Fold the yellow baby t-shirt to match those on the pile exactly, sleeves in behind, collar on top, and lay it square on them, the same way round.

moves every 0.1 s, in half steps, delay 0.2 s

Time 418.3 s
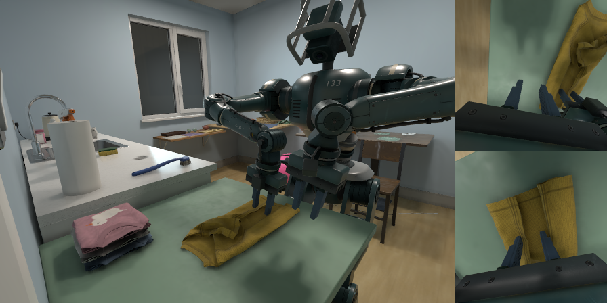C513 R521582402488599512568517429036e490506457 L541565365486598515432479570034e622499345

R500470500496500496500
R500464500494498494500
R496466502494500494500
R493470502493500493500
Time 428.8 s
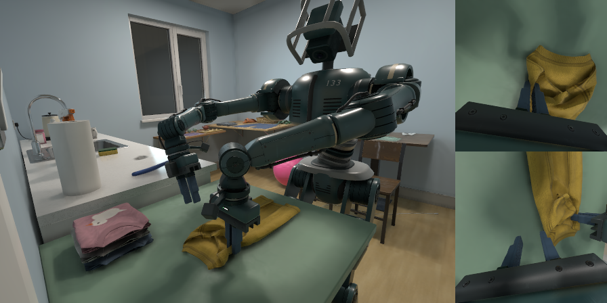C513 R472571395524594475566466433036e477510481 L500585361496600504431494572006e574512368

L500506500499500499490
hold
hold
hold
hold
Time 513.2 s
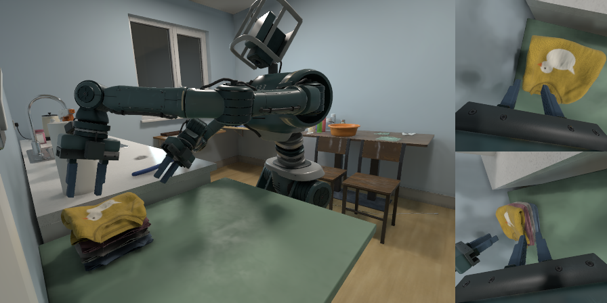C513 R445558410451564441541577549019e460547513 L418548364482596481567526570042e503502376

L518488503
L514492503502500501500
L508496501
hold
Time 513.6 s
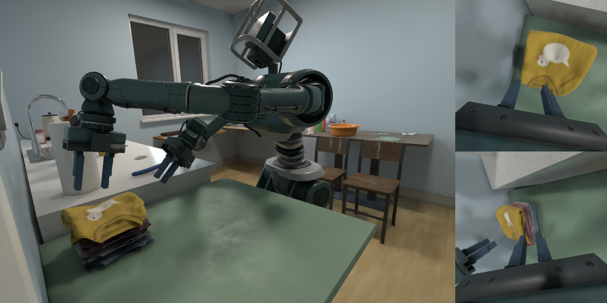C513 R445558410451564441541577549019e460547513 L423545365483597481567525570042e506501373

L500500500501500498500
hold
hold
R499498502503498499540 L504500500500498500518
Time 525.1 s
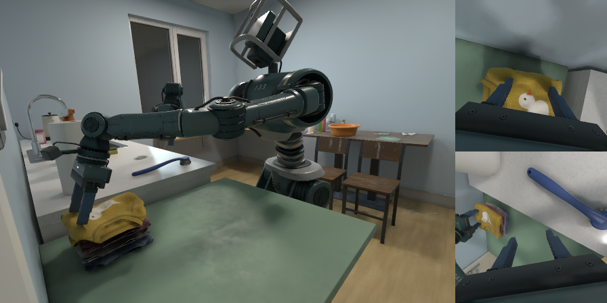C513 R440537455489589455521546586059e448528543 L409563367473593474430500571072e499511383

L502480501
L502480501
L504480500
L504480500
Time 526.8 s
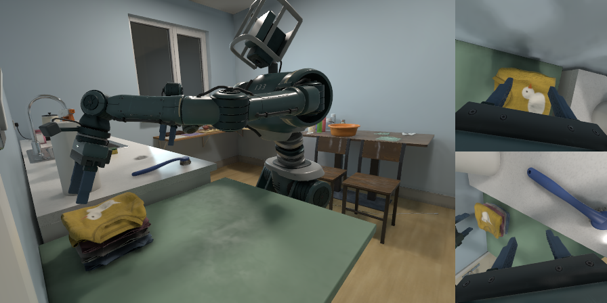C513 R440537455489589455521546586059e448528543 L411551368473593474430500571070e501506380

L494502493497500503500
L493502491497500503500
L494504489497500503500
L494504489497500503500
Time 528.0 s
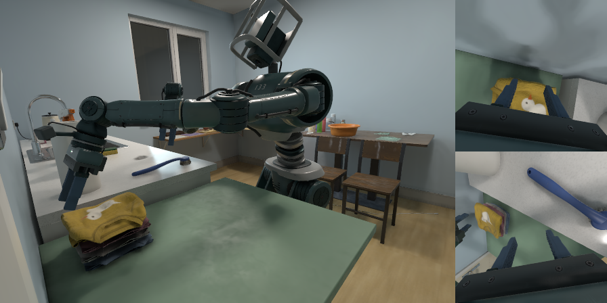C513 R440537455489589455521546586059e448528543 L408553362468589468430500571054e500507380

L495508491
L495508491497500503500
L494508493
L496508494497500503500
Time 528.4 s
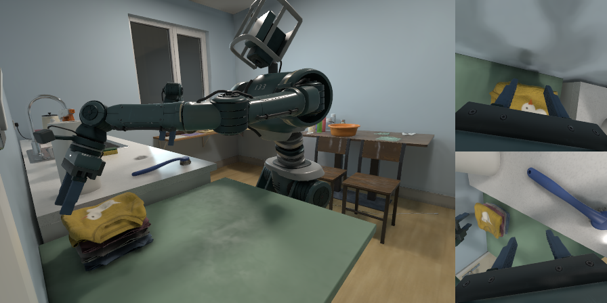C513 R440537455489589455521546586059e448528543 L406555361466588466430500571054e501508380

L497508492
L497510492
L496510494499500502500
L495510496497500503500
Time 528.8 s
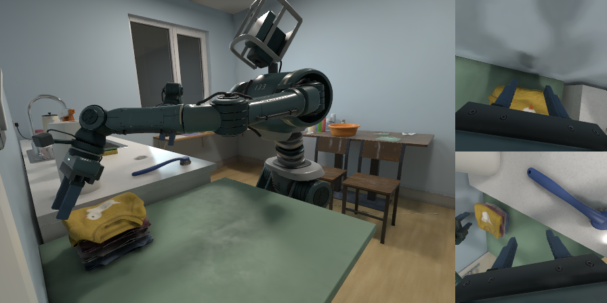C513 R440537455489589455521546586059e448528543 L406557359464586464430500571054e500509380

L497510497
L497512497497500501500
L498512495499500502500
L499512497499500504500
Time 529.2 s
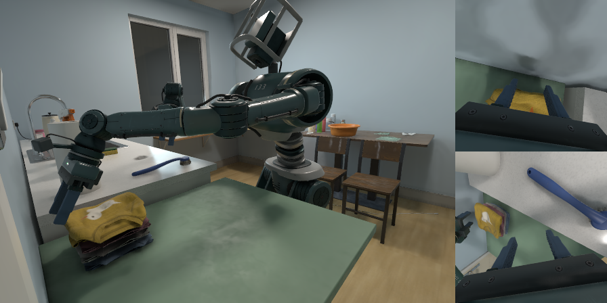C513 R440537455489589455521546586059e448528543 L405559358463585463430500571054e500510381

L499510497
L500510500
L500512500
L500512500
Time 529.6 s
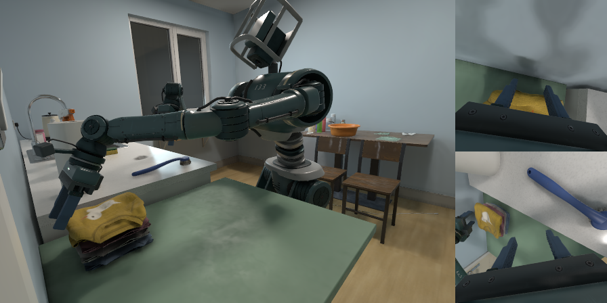C513 R440537455489589455521546586059e448528543 L404561357461584462430500571054e501511381

L500512500
L500512500
L500512500
L500512500
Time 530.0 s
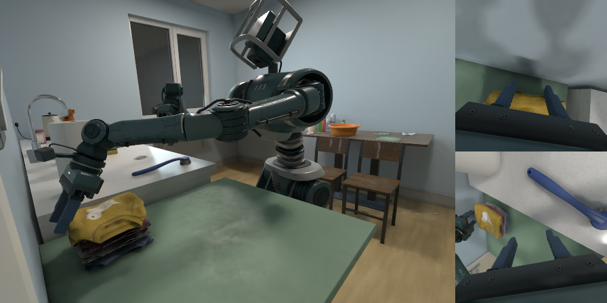C513 R440537455489589455521546586059e448528543 L404563357462584462430500571054e501512381

L500512500
L502512501
L503510503
L505508504
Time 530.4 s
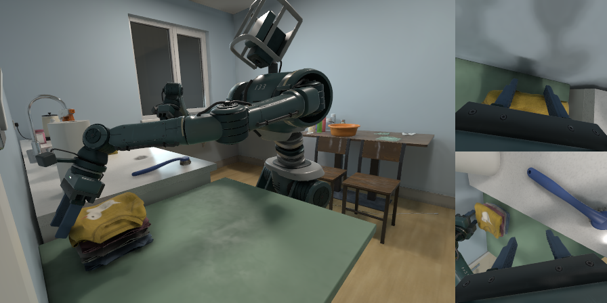C513 R440537455489589455521546586059e448528543 L404566357461584462430500571054e501513381

L505506504
L507504505
L505502504
L503502503498500499500
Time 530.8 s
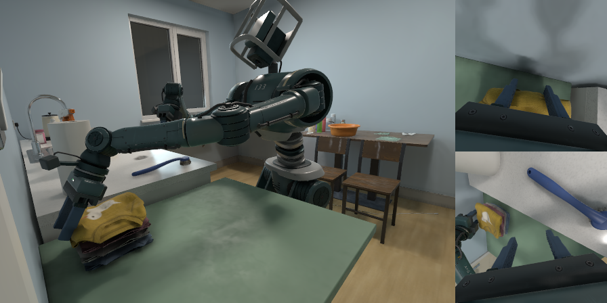C513 R440537455489589455521546586059e448528543 L405568358461584462430500571054e501514381

hold
hold
hold
hold
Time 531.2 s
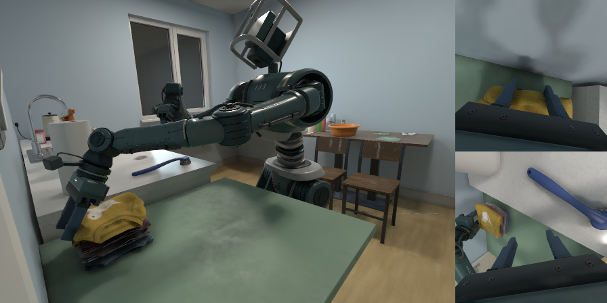C513 R440537455489589455521546586059e448528543 L406568359462584461430501571054e502515380

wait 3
L502500501
hold
L501498503
L503498503502500501500
L503498503
L503500503
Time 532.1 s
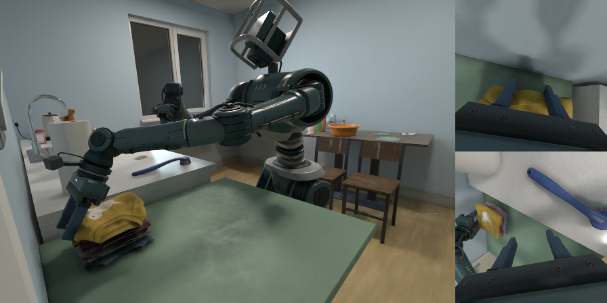C513 R440537455489589455521546586059e448528543 L406568359462584462430501571054e502515380

hold
L501500503499500502500
L502500501
hold
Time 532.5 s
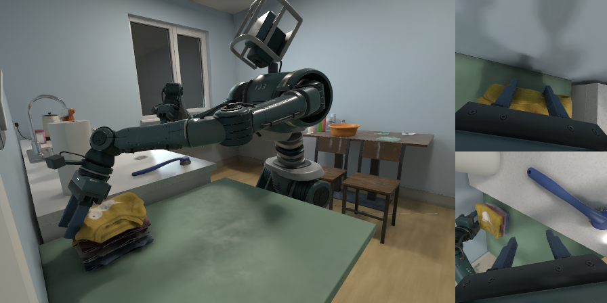C513 R440537455489589455521546586059e448528543 L407568360461584462430500571054e503515379

L499498497
L497498497
L495496496
L494494493
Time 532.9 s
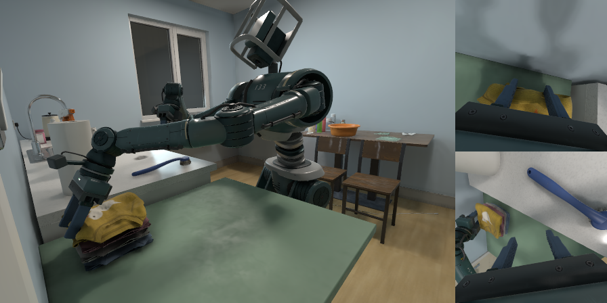C513 R440537455489589455521546586059e448528543 L407568360461584462430499571054e503515378

L492492493
L493488495501500498500
L496486499
L499482502503500497500
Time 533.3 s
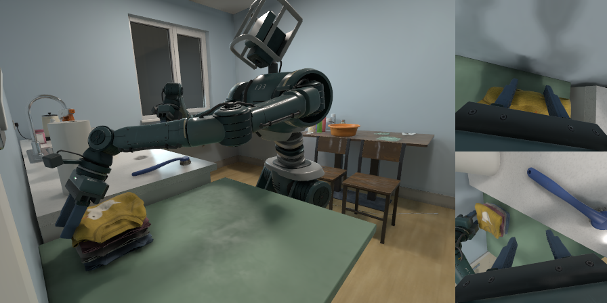C513 R440537455489589455521546586059e448528543 L406567358461584462430499571054e502514379

L499478502503500497500
L501476503503500497500
L503478503503500497500
L503480503503500497500
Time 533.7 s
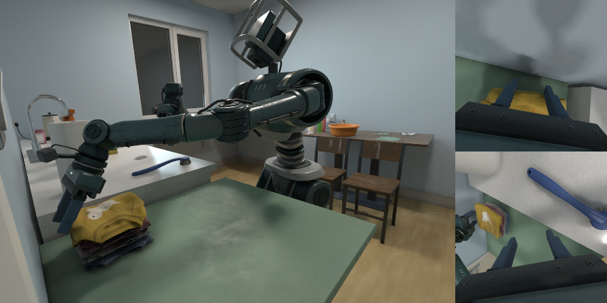C513 R440537455489589455521546586059e448528543 L405563358462585463430500571054e501512381

L502480505503500497500
L502482507504500495500
L503484508504500495500
L507486509504500495500
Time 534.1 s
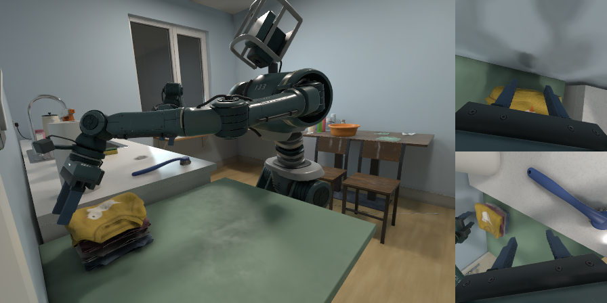C513 R440537455489589455521546586059e448528543 L406559359464587465430499571054e501510381

L508486512506500496500
L510486513507500494500
L509486514505500493500
L510488517504500495500
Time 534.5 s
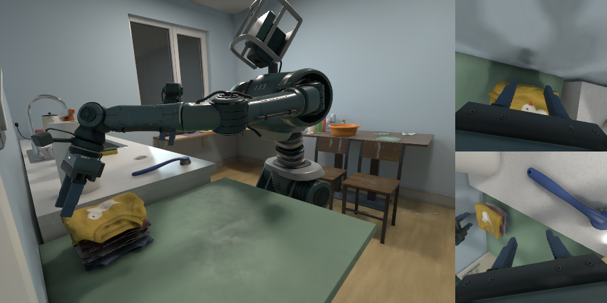C513 R440537455489589455521546586059e448528543 L407556361467589468430499571054e500508381

L512488518504500495500
L511490515504500495500
L509492514504500495500
L508494512503500497500
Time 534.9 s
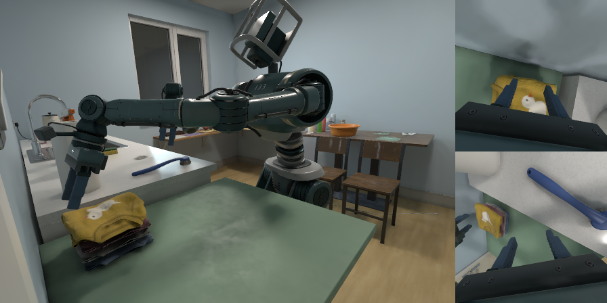C513 R440537455489589455521546586059e448528543 L409553365471591471430500571054e500506380

L506496507503500499500
L503498503
hold
hold
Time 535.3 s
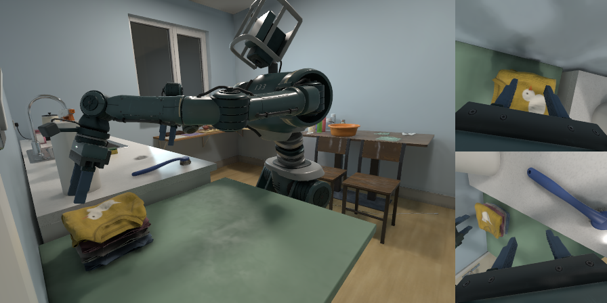C513 R440537455489589455521546586059e448528543 L411552367473592474430500571054e501506380

hold
L503498503501500498500
L506498507
L511496511
L518498514
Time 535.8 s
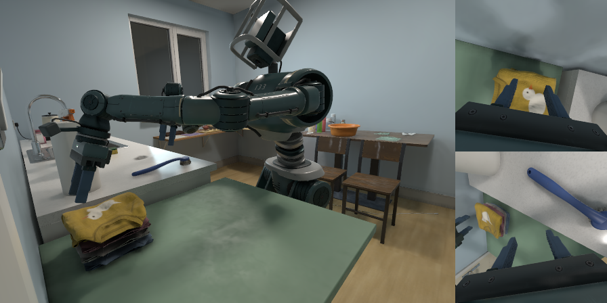C513 R440537455489589455521546586059e448528543 L411551368473593474430500571054e501506380

L525496518501500498500
L529496524
L532494528
L534496528503500499500
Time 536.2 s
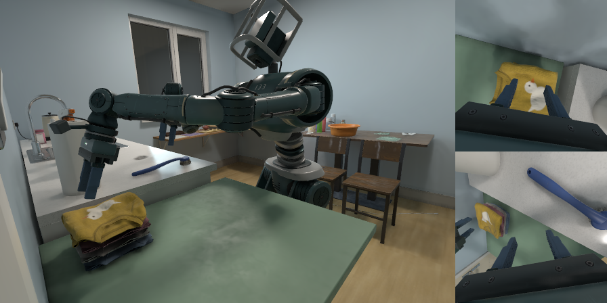C513 R440537455489589455521546586059e448528543 L415550371474593474430500571054e504506376

L534496528503500497500
L534498528
L533500530501500496500
L534500528
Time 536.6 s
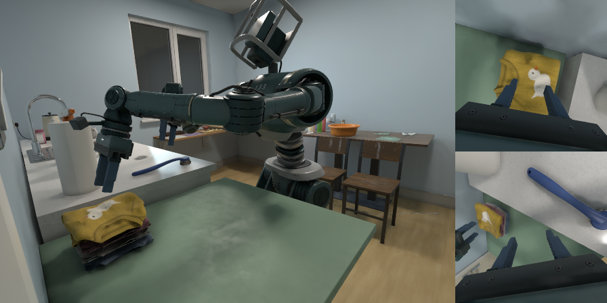C513 R440537455489589455521546586059e448528543 L422549377475594476430500571054e508506372

L533500530
L534502528501500498500
L534504528503500497500
L534504528
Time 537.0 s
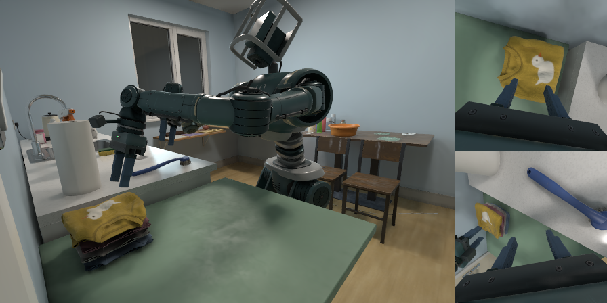C513 R440537455489589455521546586059e448528543 L429549383476594476430500571054e511507369

L534504528
L531504530501502498500
L531506530
L530506527501500496500
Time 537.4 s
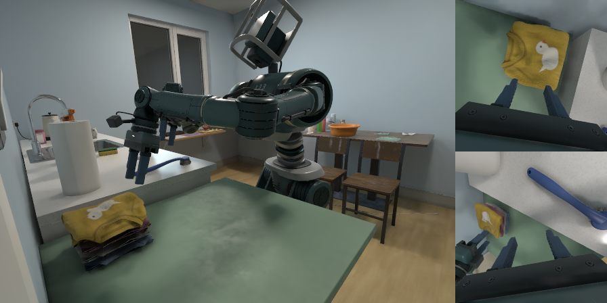C513 R440537455489589455521546586059e448528543 L436550389477595477430500571054e514508366

L525506523
L521504519
L514504514
L508502507
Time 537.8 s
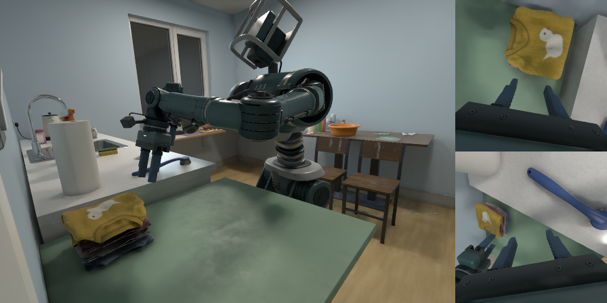C513 R440537455489589455521546586059e448528543 L442551395478595478430500571054e516509365

L503502503
hold
hold
hold
L500500500502500501500
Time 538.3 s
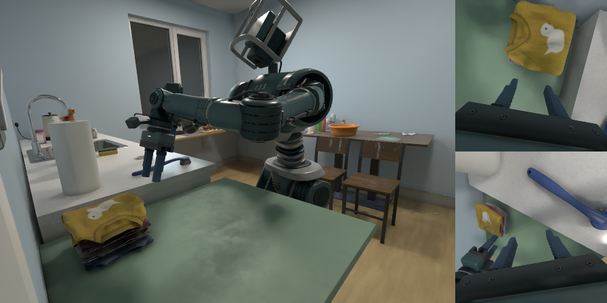C513 R440537455489589455521546586059e448528543 L443552396478595478430501571054e516510365

L500502500503500499500
L498504499
L497504501503500497500
L495506502504500495500
L494508504504500495500
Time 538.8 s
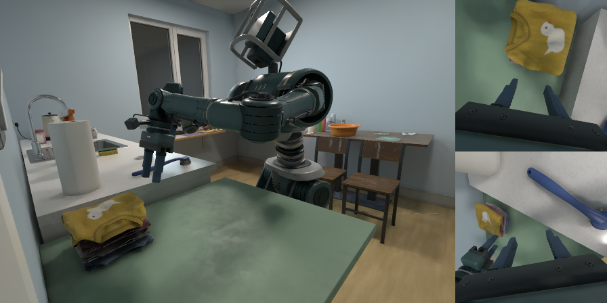C513 R440537455489589455521546586059e448528543 L443552396479596479430500571054e516510365

L494510504506500496500
L494510504507500494500
L495510502507500494500
L495510502507500494500
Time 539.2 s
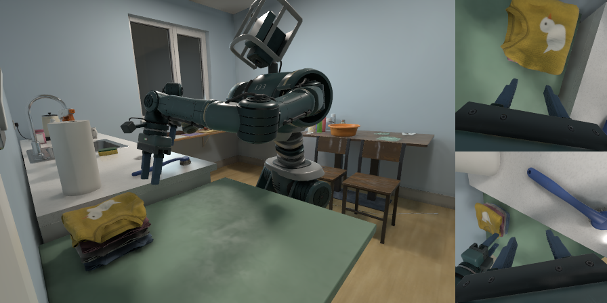C513 R440537455489589455521546586059e448528543 L442554397483597483430500571054e515511366

L493510502507500494500
L493510502507500494500
L495510502504500495500
L495510502504500495500
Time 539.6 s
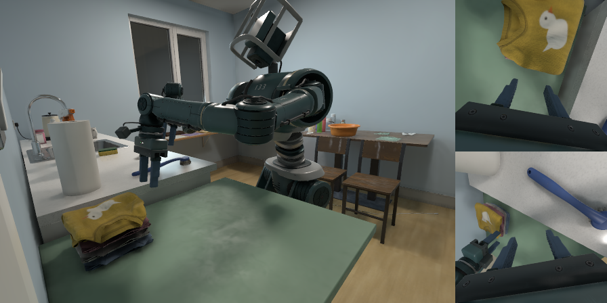C513 R440537455489589455521546586059e448528543 L441556397487598488430500571054e513512367

L495510502507500494500
L493510502507500494500
L495510502507500494500
L495510502507500494500
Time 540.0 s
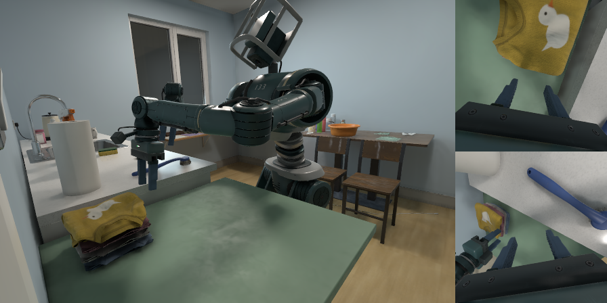C513 R440537455489589455521546586059e448528543 L440558398491599492430500571054e512512369

L495510502506500496500
L493510502504500495500
L495508502505500493500
L495508502507500494500
